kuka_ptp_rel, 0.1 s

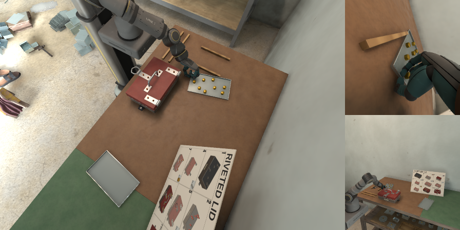R joints 74 43 69 124 -120 31 66, 513 -98 1, 15 -32 -93, 98 18 10, 0, tips 14 31 90, 16 46 91, 6 38 53. Torso joints 501. Base. Camera 677 -536 702, -19 29 -94, 86 52 -1

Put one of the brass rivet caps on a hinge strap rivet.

GRIP(4.9)
SET_thumb({thumb_x -0.1, thumb_y 1.1, thumb_z 0.0})
SET_index({index_x -0.2, index_y 1.7, index_z -0.3})
SET_middle({middle_x 0.0, middle_y -1.0, middle_z 3.0})
